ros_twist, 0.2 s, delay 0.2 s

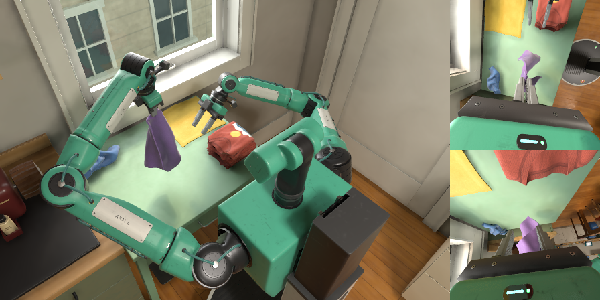R 588 -105 936, 0 71 -70, -100 -1 0, 49. L 575 86 1136, 16 -17 -97, -99 -1 -16, 4. Base. Camera -249 470 1912, 51 -44 -74, -64 -77 1

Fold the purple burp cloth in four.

right_twist: {linear: {x: 0.000, y: 0.000, z: 0.000}, angular: {x: 0.00, y: 0.00, z: 0.00}}
right_gripper: {position: 0.049}
left_twist: {linear: {x: 0.000, y: 0.000, z: 0.000}, angular: {x: 0.00, y: 0.00, z: 0.00}}
left_gripper: {position: 0.000}
cmd_vel: {linear: {x: 0.000, y: 0.000}, angular: {z: 0.00}}
